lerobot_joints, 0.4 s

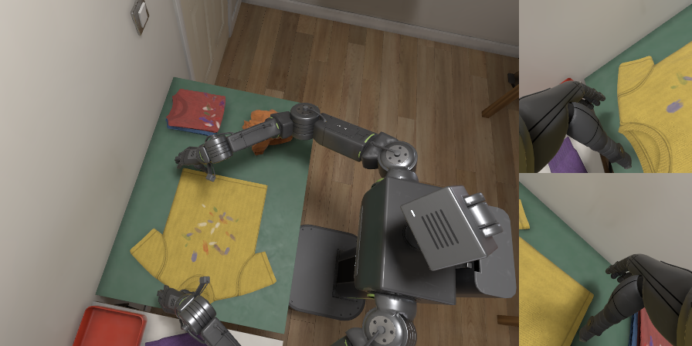R joints 65 31 -63 78 41 -70 44, 665 -162 132, 0 0 -100, 100 0 0, 81, tips 13 -10 103, 18 89 104, 3 90 105, -11 90 102, -24 88 86. L joints 49 45 -47 94 49 -71 42, 595 230 116, -7 -17 -98, -100 -4 8, 81, tips 13 10 103, 18 -89 104, 3 -90 105, -11 -90 102, -24 -88 86. Torso joints 707. Base. Camera 428 200 1155, 1 -36 -93, -98 -20 7
{"right_j1.pos": 65.0, "right_j2.pos": 30.6, "right_j3.pos": -63.2, "right_j4.pos": 78.2, "right_j5.pos": 41.1, "right_j6.pos": -69.8, "right_j7.pos": 43.6, "right_grip.pos": 100, "right_thumb_x.pos": 12.7, "right_thumb_y.pos": -10.4, "right_thumb_z.pos": 103.3, "right_index_x.pos": 17.7, "right_index_y.pos": 89.1, "right_index_z.pos": 104.2, "right_middle_x.pos": 3.3, "right_middle_y.pos": 89.7, "right_middle_z.pos": 105.3, "right_ring_x.pos": -10.5, "right_ring_y.pos": 90.0, "right_ring_z.pos": 102.1, "right_little_x.pos": -23.7, "right_little_y.pos": 87.9, "right_little_z.pos": 85.7, "left_j1.pos": 48.7, "left_j2.pos": 45.1, "left_j3.pos": -46.7, "left_j4.pos": 94.4, "left_j5.pos": 48.7, "left_j6.pos": -71.0, "left_j7.pos": 41.7, "left_grip.pos": 100, "left_thumb_x.pos": 12.6, "left_thumb_y.pos": 10.4, "left_thumb_z.pos": 103.3, "left_index_x.pos": 17.7, "left_index_y.pos": -89.1, "left_index_z.pos": 104.2, "left_middle_x.pos": 3.4, "left_middle_y.pos": -89.6, "left_middle_z.pos": 105.2, "left_ring_x.pos": -10.5, "left_ring_y.pos": -90.1, "left_ring_z.pos": 102.1, "left_little_x.pos": -23.7, "left_little_y.pos": -87.9, "left_little_z.pos": 85.7, "t1.pos": 707.2, "forward.pos": 0.0, "left.pos": 0.0, "turn_left.pos": 0.0}

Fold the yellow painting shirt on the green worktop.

{"right_j1.pos": 65.0, "right_j2.pos": 30.6, "right_j3.pos": -63.2, "right_j4.pos": 78.2, "right_j5.pos": 41.2, "right_j6.pos": -69.8, "right_j7.pos": 43.6, "right_grip.pos": 100, "right_thumb_x.pos": 12.5, "right_thumb_y.pos": -10.3, "right_thumb_z.pos": 103.3, "right_index_x.pos": 17.8, "right_index_y.pos": 89.0, "right_index_z.pos": 104.3, "right_middle_x.pos": 3.3, "right_middle_y.pos": 89.6, "right_middle_z.pos": 105.3, "right_ring_x.pos": -10.6, "right_ring_y.pos": 89.9, "right_ring_z.pos": 102.2, "right_little_x.pos": -23.7, "right_little_y.pos": 87.8, "right_little_z.pos": 85.8, "left_j1.pos": 60.3, "left_j2.pos": 42.7, "left_j3.pos": -60.8, "left_j4.pos": 91.1, "left_j5.pos": 43.9, "left_j6.pos": -70.1, "left_j7.pos": 44.5, "left_grip.pos": 100, "left_thumb_x.pos": 12.6, "left_thumb_y.pos": 10.4, "left_thumb_z.pos": 103.3, "left_index_x.pos": 17.7, "left_index_y.pos": -89.1, "left_index_z.pos": 104.2, "left_middle_x.pos": 3.4, "left_middle_y.pos": -89.6, "left_middle_z.pos": 105.2, "left_ring_x.pos": -10.5, "left_ring_y.pos": -90.1, "left_ring_z.pos": 102.1, "left_little_x.pos": -23.7, "left_little_y.pos": -87.9, "left_little_z.pos": 85.7, "t1.pos": 707.3, "forward.pos": 0.0, "left.pos": 0.0, "turn_left.pos": 0.0}
